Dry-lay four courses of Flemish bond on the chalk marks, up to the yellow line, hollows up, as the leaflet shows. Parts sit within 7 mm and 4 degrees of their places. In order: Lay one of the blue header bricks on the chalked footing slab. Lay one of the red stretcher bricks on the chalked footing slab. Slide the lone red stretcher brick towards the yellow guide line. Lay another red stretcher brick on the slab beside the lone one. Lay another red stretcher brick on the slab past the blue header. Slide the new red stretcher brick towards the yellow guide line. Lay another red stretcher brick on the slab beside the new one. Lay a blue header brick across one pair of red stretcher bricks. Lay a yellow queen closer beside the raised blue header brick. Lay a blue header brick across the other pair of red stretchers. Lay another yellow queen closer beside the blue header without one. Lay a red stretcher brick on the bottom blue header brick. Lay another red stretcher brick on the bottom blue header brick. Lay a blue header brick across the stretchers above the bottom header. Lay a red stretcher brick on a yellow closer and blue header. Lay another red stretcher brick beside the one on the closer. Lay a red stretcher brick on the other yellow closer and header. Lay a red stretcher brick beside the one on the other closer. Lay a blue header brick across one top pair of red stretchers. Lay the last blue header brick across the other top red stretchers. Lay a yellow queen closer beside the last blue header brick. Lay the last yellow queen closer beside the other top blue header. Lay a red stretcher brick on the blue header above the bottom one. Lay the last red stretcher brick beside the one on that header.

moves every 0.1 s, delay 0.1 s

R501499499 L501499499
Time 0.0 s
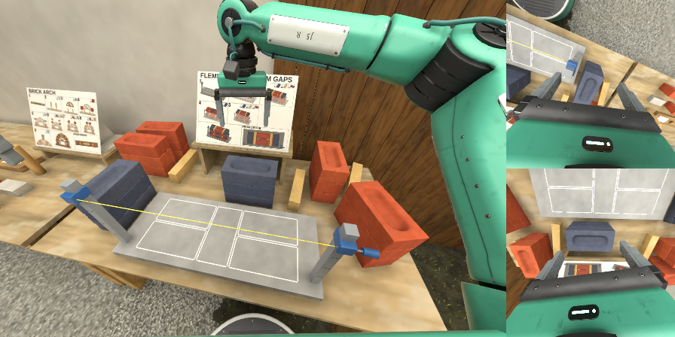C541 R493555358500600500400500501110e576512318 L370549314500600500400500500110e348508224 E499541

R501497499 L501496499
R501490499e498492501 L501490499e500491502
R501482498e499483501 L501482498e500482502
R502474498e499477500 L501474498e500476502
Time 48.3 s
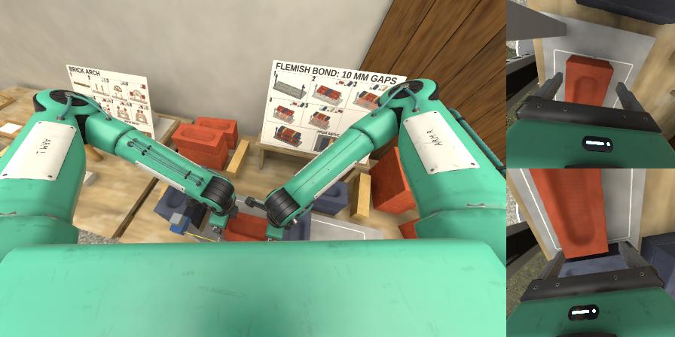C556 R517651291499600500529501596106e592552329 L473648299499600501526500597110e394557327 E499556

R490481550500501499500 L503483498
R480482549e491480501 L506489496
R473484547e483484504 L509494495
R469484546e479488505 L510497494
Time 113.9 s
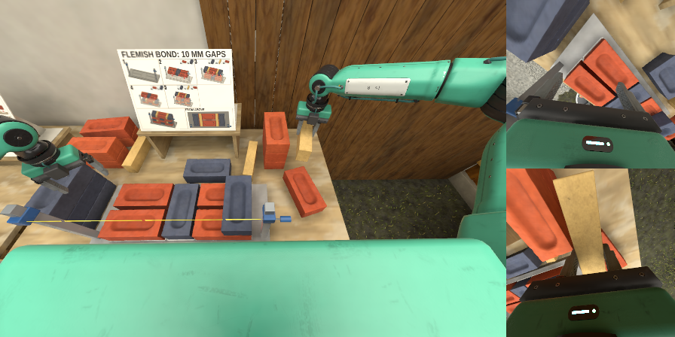C556 R549619368500600500598500479046e619535313 L362619319500600500582500557105e334557231 E499556

R454485466500496501500e480489511
R452492467500496501500e473492515
R452495467500497500500
R451497467500497500500
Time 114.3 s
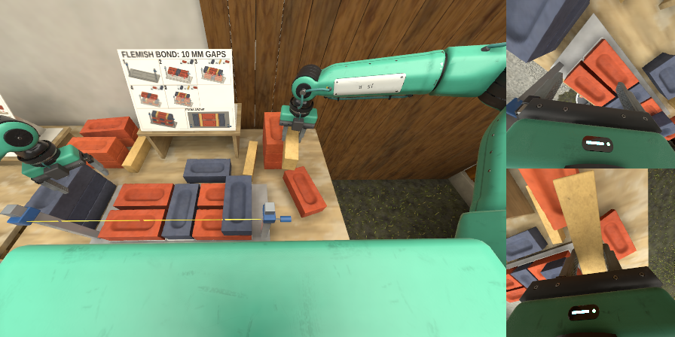C556 R533615357499600500599500483046e613532316 L362619319500600500582500557105e334557231 E499556

R451498468500496500500
R451499469500496500500
R452501469500497500500e459499516
R453502469500497501500e455502515
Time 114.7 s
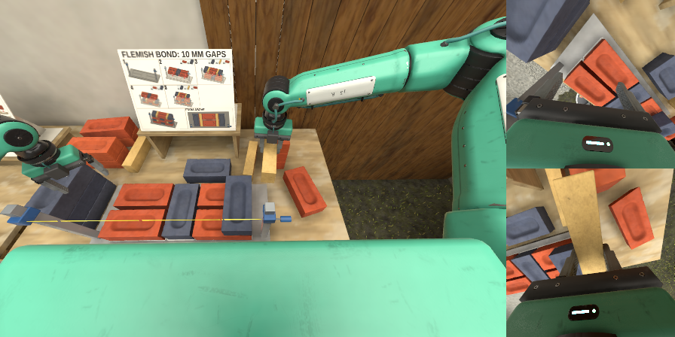C556 R512616344500600500599500488046e598531324 L362619319500600500582500557105e335557231 E499556

R452503468500497501500e454501513
R453503468500497501500e451502511
R453505469500497500500e450506510
R453505469500496500500e448506507
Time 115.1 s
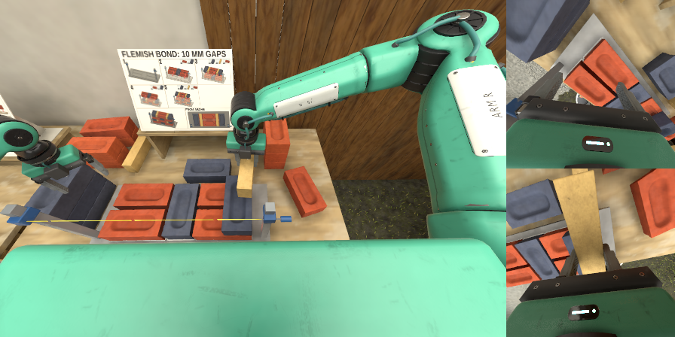C556 R492619332500600500600500492046e579532330 L362619319500600500582500557105e335557231 E499556

R455507469500496500500e447508504
R458508471e451510502
R463507475500498501500e457510500
R473506480500498501500e468509499
